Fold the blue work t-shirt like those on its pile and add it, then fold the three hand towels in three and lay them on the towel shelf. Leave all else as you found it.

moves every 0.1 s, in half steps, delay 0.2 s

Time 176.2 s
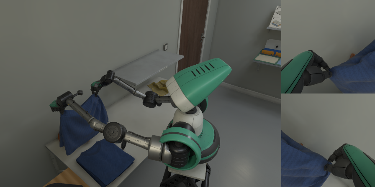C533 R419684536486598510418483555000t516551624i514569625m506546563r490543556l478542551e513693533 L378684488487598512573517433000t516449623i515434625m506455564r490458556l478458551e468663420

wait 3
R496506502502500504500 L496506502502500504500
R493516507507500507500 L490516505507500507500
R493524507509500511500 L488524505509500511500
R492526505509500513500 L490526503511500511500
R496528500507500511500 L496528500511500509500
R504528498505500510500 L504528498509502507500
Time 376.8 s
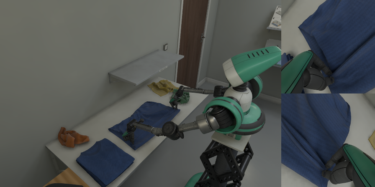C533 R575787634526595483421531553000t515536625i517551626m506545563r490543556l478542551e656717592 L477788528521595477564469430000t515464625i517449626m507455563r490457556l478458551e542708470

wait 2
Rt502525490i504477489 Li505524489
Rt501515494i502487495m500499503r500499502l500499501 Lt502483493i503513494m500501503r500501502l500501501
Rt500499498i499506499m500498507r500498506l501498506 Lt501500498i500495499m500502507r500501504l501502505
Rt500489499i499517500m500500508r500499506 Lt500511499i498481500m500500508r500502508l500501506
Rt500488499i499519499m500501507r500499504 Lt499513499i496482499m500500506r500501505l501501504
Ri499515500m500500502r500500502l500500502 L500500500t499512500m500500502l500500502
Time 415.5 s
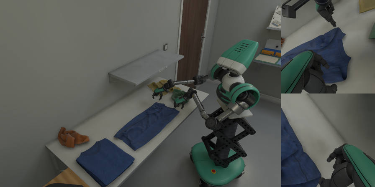C533 R534778664486599503403486520029t515517625i515577625m506544574r490540566l479539559e641747697 L582777624500600500595500469029t515483624i515423625m506457574r490460566l479461559e633755539

R493510495495520486500 L500512502503510506500
R494518497495524484500 L502522504503512506500
R494528497494526482500 L502532502503512506500
R496534498497524484500 L502538502503512506500
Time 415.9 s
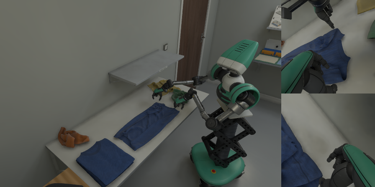C533 R534779664492600501404492528029t515517625i515577625m506544574r490540566l479539559e637747694 L582778624498600501594503465029t515483624i515423625m506457574r490460566l479461559e633755538

R498540500497514490500 L500546500
R500544500 L502548500
R500530500 L502532500500500502500
hold
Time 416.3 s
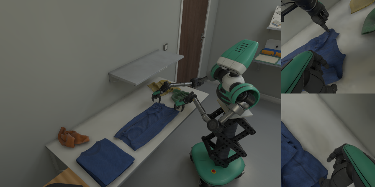C533 R533786663503600498410503543029t515517625i515577625m506544574r490540566l479539559e633748688 L582786625494600503591506458029t515483624i515423625m506457574r490460566l479461559e636757534

hold
L500500500
Rt500504500i500497500 Lt500496500i500502500
R502500500t500507500i500495500 L498500500t500494500i500505500
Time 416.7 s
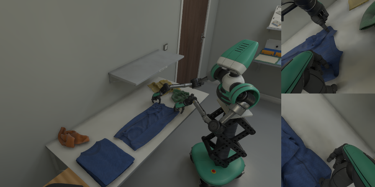C533 R533790663503600498410503543029t515517625i515577625m506544574r490540566l479539559e633749687 L582790625493600503591507458029t515483624i515423625m506457574r490460566l479461559e638758534

Ri500495500
R504498500t500505500i500495500 L498498502t500495500i500504500
Rt500505500i500495500 L496500502t500496500i500504500
R504500498i500495500 L496500502t500496500i500504500
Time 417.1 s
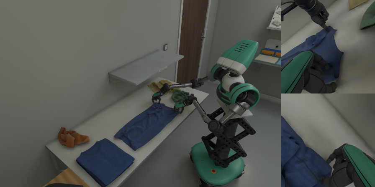C533 R533790663503600498410503543021t515522625i515573625m506544574r490540566l479539559e634749687 L582790625493600503591507458021t515478624i515427625m506457574r490460566l479461559e638758534

Rt500505500i500495500 Lt500496500i500504500
Rt500505500i500495500 L498498500t500496500i500505500
R502498500t500505500i500494500 L496500500t500496500
R504498500t500505500i500494500 Lt500496500i500505500
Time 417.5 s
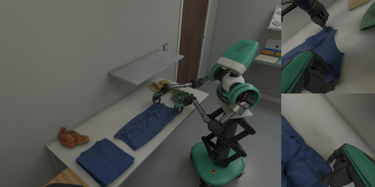C533 R534790663503600498410503543013t515527625i515567626m506544574r490540566l479539559e634749687 L581790625493600503591507458015t515473624i515431625m506457574r490460566l479461559e637758535

R504500500t499506500i500494500 L498500502t500496500i500505500
R504500498t500506500i501494500 L498498502t500496500i500505500
R504500498t500506500i501493500 Lt499496500i500506500
Rt500507499i501493499 L498500500t500496500i501506500
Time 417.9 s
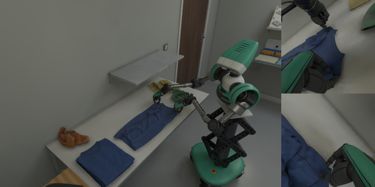C533 R535790663503600498410503543004t515533625i515560626m506544574r490540566l479539559e634750687 L580790626493600503591507458006t515468624i515437626m506457574r490460566l479461559e637758535

Rt500507499i501492499 Lt500495500i501506500
Rt500507499i501493499 Lt500495500i501507500
Ri501493499 Lt500495500i501507500
Rt500504499i501495499 Lt500494500i501508499
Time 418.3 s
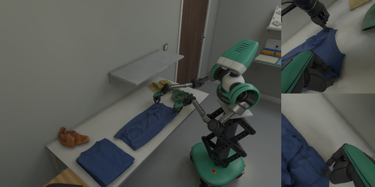C533 R535790663503600498410503543000t515537625i516556627m506544574r490540566l479539559e635750688 L580790626493600503591507458000t515464625i516442626m506457574r490460566l479461559e637758535

Rt501515495i503485495m500500498r500500499l500500499 Lt500493500i501509498
Rt502524491i504476490m500500497r500500497l501500498 Lt500491499i500505499
Rt503530487i505470486m500500497l501500497 Lt501490497i501509497
Rm500500497r500500497 Lt502480493i503519493m500500497r500499498l500500498
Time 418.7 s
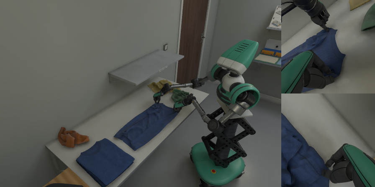C533 R535790663503600498410503543000t516537625i518555627m506544573r490540565l479539559e634750688 L580790626493600503591507458000t515463626i516446626m506457574r490460566l479461559e637758535

Rm500500497r500500497l501500497 Lt504472488i506529487r500500497
Rm500500497r500500497 Lt503470486i504531485m500500497l501500497
R498496498502498504500m500500497r500500497l500500498 L498494498m500500497r500500497
R495488492503494508500m500500497r500500497l500500498 L495488492502502500500m500500497r500500497l501500498
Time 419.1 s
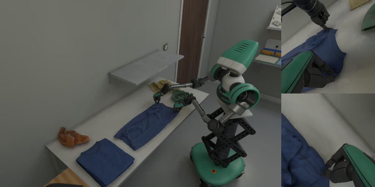C533 R535790663503600498410503543000t515537625i516554626m506544569r490540561l479539555e635750688 L580790626493600503591507458000t515461626i519446627m506457572r490460564l479461558e637758535

R493480487505490514500m500500497l500501498e505494512 L491480489m500500497r500500497l500500498
R491474485505488516500m500500497r500501498 L489474485504502500500m500500497r500500497l500500498
R488468481508486519500m500500497l500501499 L488468483504502502500m500500497l500500498
R486468477508484521500m500501498l500501499 L486466479504502502500m500500497r500499497l500499498
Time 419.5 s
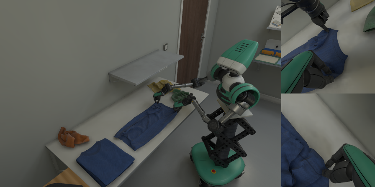C533 R534787661496600501408496539000t515538625i516554626m506544566r491540558l479539553e635749689 L579787624494600504590507457000t514461625i516446626m506456568r491460560l479460555e637757534

R484464475508482521500r499501499 L484464475502504502500m500500497l500499498
R482462476506480524500m500501499l500501499 L482462474504504500500m500499498l500499498
R482460474506480524500r499501499l500501499 L481460472504504500500m500499498r499499499e488482473
R483462471504480524500r500501499 L481460470504504500500m500499499l500499499
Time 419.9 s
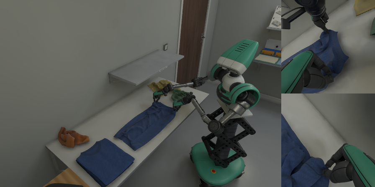C533 R530780656481598505406480527000t516538625i516554626m506545563r490541557l479541552e636749690 L576780620493600507589510455000t514461625i516446626m506456564r491459557l479459552e635755530

R481462470502480524500r500502499 L481460468504504500500r499499499
R481464470502480522500 L479462468506504499500r500499499
R483466471502482522500 L479464468r500498499
R484468473502482520500 L481468470504502500500
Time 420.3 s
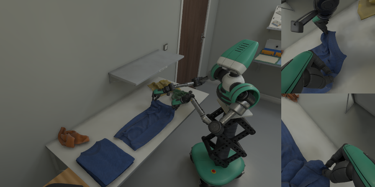C533 R526772650464593504408464513000t516538625i516554626m506545563r490543556l478542551e637749692 L572772613493599510588511453000t514461625i516446626m506455563r490458556l478458551e633752524

R486474477501486516500 L486472475504502500500
R488478481501488512500 L488476479
R495486486501494508500 L493484487502502500500
R498494496500498504500 L497494494500502500500
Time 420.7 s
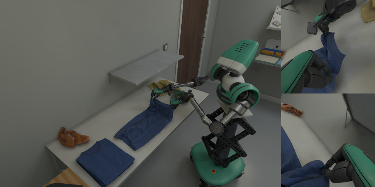C533 R522765645452588501412452502000t516538625i516554626m506545563r490543556l478542551e637748692 L568765608494599513587512452000t514461625i516446626m506455563r490457556l478458551e633749520

L500500500
hold
hold
hold
hold
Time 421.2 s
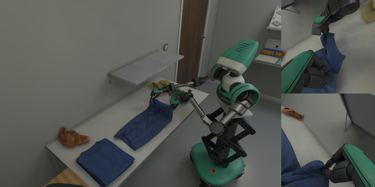C533 R521764644450587500413450500000t516538625i516554626m506545563r490543556l478542551e637748692 L567764607494599513587512452000t514461625i516446626m506455563r490457556l478458551e632749519

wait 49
R489484487502494502500 L489484485502502500500
R477468472503488506500 L477468470506504497500
R468452459505482508500 L466452453508506495500
R464446453505478508500 L461446443507506493500
R459442449505476508500 L459440441509506493500
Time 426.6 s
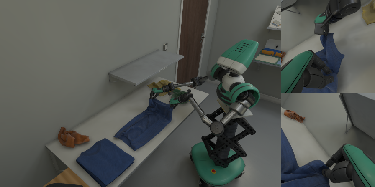C533 R519761641448586499414448496000t516539625i516554626m506545563r490543556l478542551e635747691 L565761604495599515586512451000t514461625i516446626m506455563r490457556l478458551e632747517

R460444451505478510500 L459442443510506495500
R466450457505480508500 L464450451508506495500
R473458468503484506500e471470491 L472460460506506497500
R486476481e484480497 L484476479
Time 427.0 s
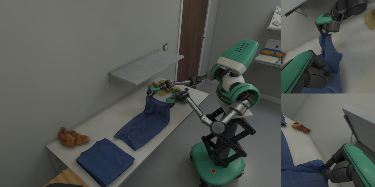C533 R511750631444583494419444481000t516539625i516554626m506545563r490543556l478542551e626742687 L557749592500598521584512447000t514461625i516446626m506455563r490457556l478458551e630741512

R495490494500498502500 L495490492
hold
hold
hold
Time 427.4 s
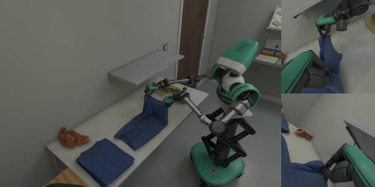C533 R507744626443581491422443474000t517539625i516554626m506545563r490543556l478542551e622737685 L553744587501597524583512445000t514461625i516446626m506455563r490457556l478458551e628739511

hold
R500500500
hold
hold
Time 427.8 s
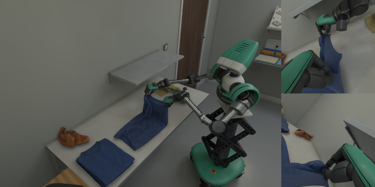C533 R507744626442581491423442474000t517539625i516555626m506545563r490543556l478542551e622737685 L553744587501597524583512445000t514461625i516446626m506455563r490457556l478458551e628739511

hold
hold
hold
B501501500
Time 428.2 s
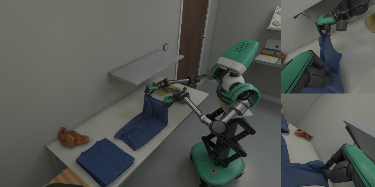C533 R507744626442581491423442474000t517539625i516555626m506545563r490543556l478542551e622737685 L553744587501597524583512445000t514461625i516446626m506455563r490457556l478458551e628739511

B504505500
R500500498 B511512500
B518519500
B525526501
B530532501
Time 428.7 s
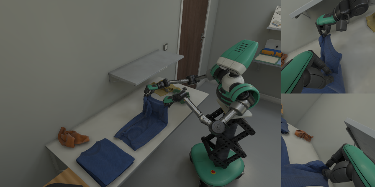C533 R504744623442581491423442474000t517539625i516554626m506545563r490543556l478542551e618737681 L550743584501597524583512445000t514461625i516446626m506455563r490457556l478458551e624739506

B534537501
B536539500
B537539500
B535538500
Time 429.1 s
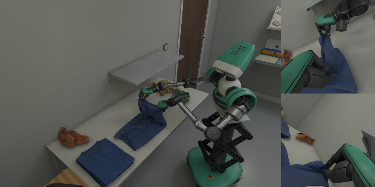C533 R492745608442581491423442474000t517539625i516554626m506545563r490543556l478542551e609737669 L538744569501597524583512446000t514461625i516446626m506455563r490457556l478458551e615739495

B532535501
B528530501
L504496504500500500500 B523523501
B516516500
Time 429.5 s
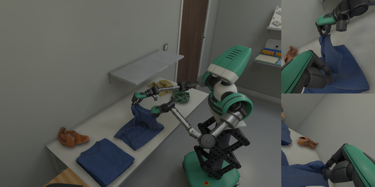C533 R478745592443581491423443474000t517539625i516554626m506545563r490543556l478542551e595737653 L525744553501597524583512446000t514461625i516446626m506455563r490457556l478458551e602739479

L505498506 B508509500
hold
hold
hold
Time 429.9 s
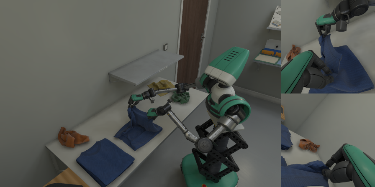C533 R472745585443582491422443474000t517539625i516554626m506545563r490543556l478542551e588737645 L519745546502597524583512446000t514461625i516446626m506455563r490457556l478458551e595739471

hold
hold
hold
hold
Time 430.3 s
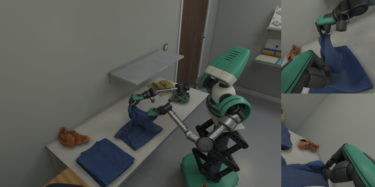C533 R473745586443581491423442474000t517539625i516554626m506545563r490543556l478542551e588737645 L520744547501597524583512446000t514461625i516446626m506455563r490457556l478458551e595739471

hold
hold
hold
hold
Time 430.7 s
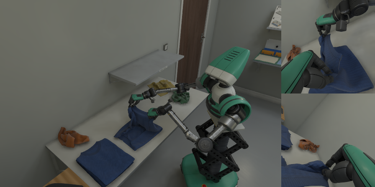C533 R473744586442581491423442474000t517539625i516554626m506545563r490543556l478542551e588737645 L520744547501597524583512446000t514461625i516446626m506455563r490457556l478458551e595739471

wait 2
R502498502 L502500502
L502500502 B501501500
R504500504 L504500504 B502502500
R507500505 L507498505 B503503500
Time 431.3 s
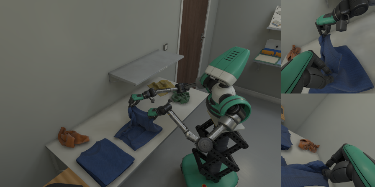C533 R473744586442581491423442474000t517539625i516554626m506545563r490543556l478542551e588737645 L520744547501597524583512446000t514461625i516446626m506455563r490457556l478458551e595739471

R507500507 L507500507 B504504500
R507500509 L509498509 B505505500
R509500511 L511498511 B505505500
R511500513 L511500511 B506505500
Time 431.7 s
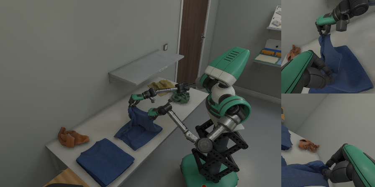C533 R473744586442581491423442474000t517539625i516554626m506545563r490543556l478542551e588738645 L520744547501597524583512446000t514461625i516446626m506455563r490457556l478458551e594739470

R513498515 L513500513 B506506500
R513498515 L514498517 B507508500
R515500515 L516498517 B508508500
R518498517 L518500517 B509509501
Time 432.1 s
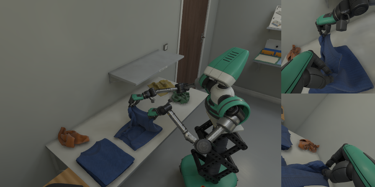C533 R473744586442581491423442474000t517539625i516554626m506545563r490543556l478542551e588738646 L520744547501597524583512446000t514461625i516446626m506455563r490457556l478458551e592740468

R516498521 L516500519 B509509501
R518500520 L518498520 B510510500
R520500520 L520498520 B511510500
R520498522 L520500522 B511511500
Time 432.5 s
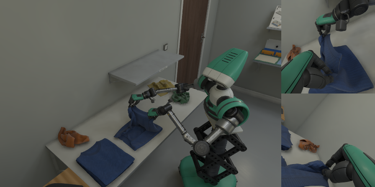C533 R473744585442581491423442474000t517539625i516554626m506545563r490543556l478542551e587738646 L520744547501597524583512446000t514461625i516446626m506455563r490457556l478458551e587741465

R520500524 L520500522 B511511500
R520498524 L522500524 B511512500
R522498524 L524498526 B512512500
R522500524 L524498524 B512512500
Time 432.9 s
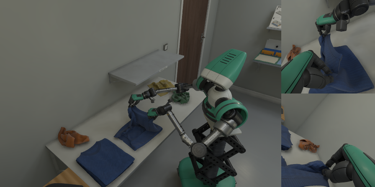C533 R473745586443581491423442474000t517539625i516554626m506545563r490543556l478542551e587738646 L519744547501597524583512446000t514461625i516446626m506455563r490457556l478458551e584741462

R522500526 L522498524 B513512501
R522500526 L522500526 B513513501
R522498526 L524500526 B513513500
R524498524 L524500526 B512513500
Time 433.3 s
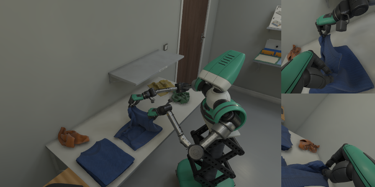C533 R473745585443581490423442474000t517539625i516554626m506545563r490543556l478542551e587736646 L519744547501597524583512446000t514461625i516446626m506455563r490457556l478458551e579742459

R524498526 L524498526 B512512500
R525500528 L525498528 B512512500
R522500526 L524498526 B513512500
R520498526 L522500526 B512512501
